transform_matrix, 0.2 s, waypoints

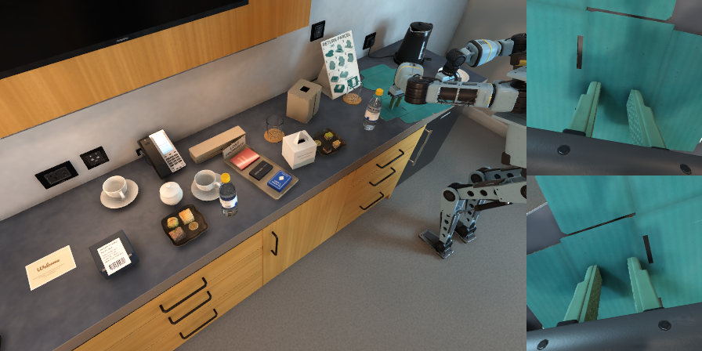R 511 -51 15, 1 0 -100, 10 100 0, 30. L 544 244 15, 1 -1 -100, 10 100 -1, 30. Base. Camera -323 1529 1082, 56 -32 -76, -49 -87 0
right matrix: -0.995 0.095 0.009 0.511 0.095 0.995 -0.002 -0.051 -0.009 -0.001 -1.000 0.015; gripper: 0.030
left matrix: -0.995 0.097 0.011 0.544 0.097 0.995 -0.007 0.244 -0.012 -0.006 -1.000 0.015; gripper: 0.030
base: 0.000 0.000 0.000

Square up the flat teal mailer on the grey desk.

right matrix: -0.996 0.093 -0.005 0.506 0.093 0.996 -0.007 -0.051 0.005 -0.008 -1.000 0.009
left matrix: -0.995 0.095 0.004 0.542 0.095 0.995 -0.009 0.245 -0.004 -0.009 -1.000 0.011
